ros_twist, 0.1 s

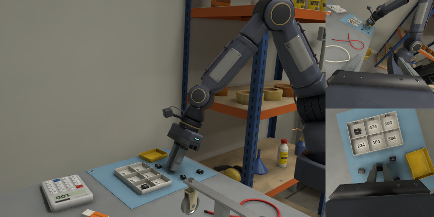R 441 -498 18, 39 -15 -91, -36 -93 0, 17. L 408 40 220, -29 -87 -40, -91 12 40, 110. Camera 1115 14 414, -75 -62 -25, -64 77 2

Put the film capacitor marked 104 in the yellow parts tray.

right_twist: {linear: {x: -0.027, y: -0.079, z: 0.098}, angular: {x: 0.00, y: 0.00, z: 0.00}}
right_gripper: {position: 0.000}
left_twist: {linear: {x: 0.000, y: 0.000, z: 0.000}, angular: {x: 0.00, y: 0.00, z: 0.00}}
left_gripper: {position: 0.110}
